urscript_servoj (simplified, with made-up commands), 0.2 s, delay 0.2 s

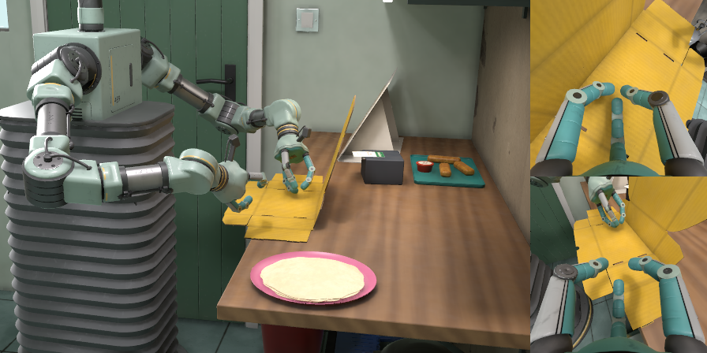R joints 33 60 -41 105 -74 53 -136, 488 -191 98, 29 88 -38, 76 -45 -47, 34, tips 0 -25 146, 22 12 146, -22 13 146. L joints 47 32 -49 97 -128 74 -86, 561 56 36, 27 -67 -69, -41 -73 54, 13, tips 0 12 147, 15 -6 146, -11 -9 146. Torso joints 344. Base. Camera 807 -1656 558, -18 94 -28, 98 20 2
right: servoj([0.5722, 1.0487, -0.7170, 1.8270, -1.2935, 0.9283, -2.3742])
right: rq_move(193)
right: set_thumb([0.000, -0.025, 0.146])
right: set_index([0.022, 0.012, 0.146])
right: set_middle([-0.022, 0.013, 0.146])
left: servoj([0.8139, 0.5657, -0.8481, 1.6915, -2.2400, 1.2924, -1.4941])
left: rq_move(232)
left: set_thumb([0.000, 0.012, 0.147])
left: set_index([0.015, -0.006, 0.146])
left: set_middle([-0.011, -0.009, 0.146])
set_torso([0.344])
set_base([0.000, 0.000, 0.0000])

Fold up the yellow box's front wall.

right: servoj([0.3549, 1.0476, -0.7545, 2.0985, -1.3682, 0.6673, -2.2854])
right: rq_move(192)
right: set_middle([-0.023, 0.013, 0.147])
left: servoj([0.9628, 0.5114, -1.0221, 1.5755, -2.2491, 1.3362, -1.7928])
left: rq_move(221)
left: set_thumb([0.000, -0.012, 0.130])
left: set_index([-0.015, 0.009, 0.122])
left: set_middle([0.017, 0.009, 0.122])
set_base([0.000, 0.000, -0.0002])
